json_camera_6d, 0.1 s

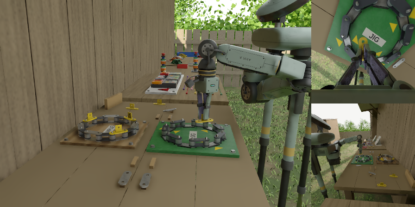R 186 43 1054, 0 97 25, -38 -23 89, 3. Base. Camera 412, 0 -97 -25
{"arm": {"position": [0.186, 0.043, 1.054], "rotation": [-0.924, 0.096, -0.371, -0.383, -0.235, 0.893], "gripper": 0.003}, "base": [0.000, 0.000, 0.000]}

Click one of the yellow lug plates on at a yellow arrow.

{"arm": {"position": [0.200, 0.059, 1.009], "rotation": [-0.887, 0.114, -0.448, -0.463, -0.217, 0.860], "gripper": 0.000}, "base": [0.000, 0.000, 0.000]}
